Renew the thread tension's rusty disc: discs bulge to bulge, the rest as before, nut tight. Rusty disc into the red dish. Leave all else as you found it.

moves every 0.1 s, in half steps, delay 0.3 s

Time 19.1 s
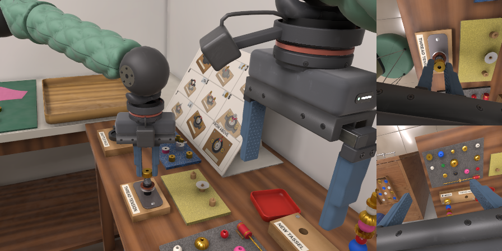C525 R527547315500600500456500590110e541510191 L482593384500600500598500520021e378523454

L495496496500388500500
L495496496500388500500e509480492
L495496496498388501500
L495496496498388501500e511480491
L495496496499386503500
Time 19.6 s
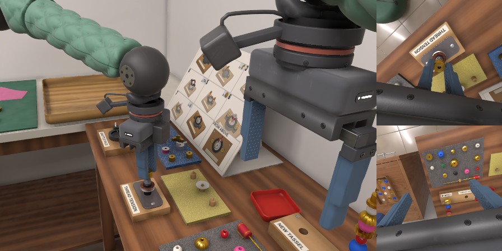C525 R527547315500600500456500590110e541509191 L483593384501600500535500594021e378519453

L495496496499390503500e513482491
L497496495498388501500
L497496495500386500500e511478491
L496496493500390500500
L496496493498390501500e511478491
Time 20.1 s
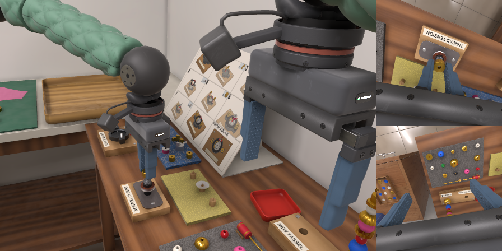C525 R527547315500600500456500590110e541510191 L482593384500600500447500585021e378514451

L497496495498390501500e510486493
L497496495498396501500e511510502
L497496495500406500500
L497496495500430500500
L497496495500456500510
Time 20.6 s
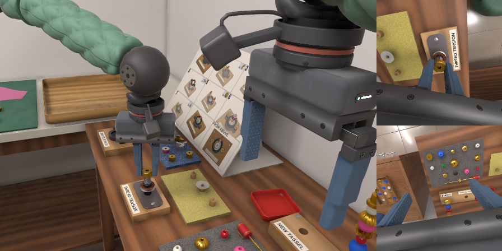C525 R527547315500600500455500590110e541510191 L482592384500600500400500490021e378508449

L497496495500478500507
hold
hold
L501498497500508500500
L501498497500546500500
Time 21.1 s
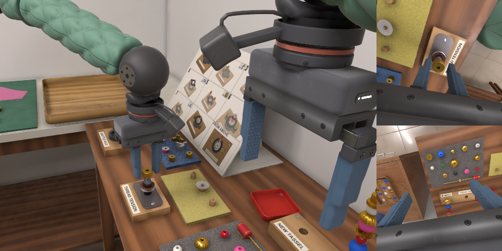C525 R527547315500600500456500590110e541510191 L482592384500600500415500447031e378509449

L499496498500586500500e510520508
L499496498500606500500
L499498498500610500500e512522507
L499498498500608500500
L498496497500608500500e510520505
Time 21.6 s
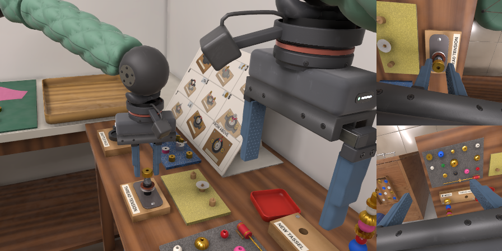C525 R527547315500600500455500590110e541510191 L482592384500600500401500487028e378511450

L498496497500610500500
L501498497500612500500e512516504
L501498497500610500500
L499496498501610502500
L499498498501610502500e513518506
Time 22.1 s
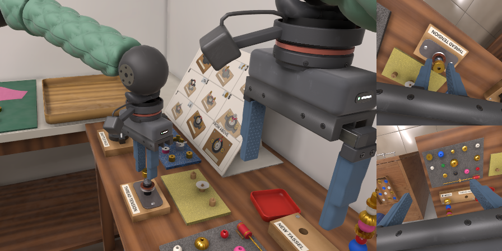C525 R527547315500600500456500590110e541510191 L482592384500600500437500578028e378517452

L499498498500610500500
L498496497500610500500e509514503
L498498497500610500500
L501496497500610500500e512518504
L499498498500612500500e509514503
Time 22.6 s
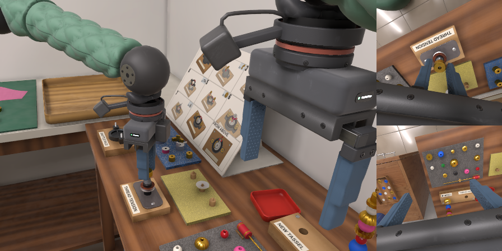C525 R527547315500600500455500590110e541510191 L482592384500600500532500595028e378521454

L499496498502610499500
L500496496502608499500e508514505
L500498496500608500500
L501496497500612500500e511514502
L499498498500608500500
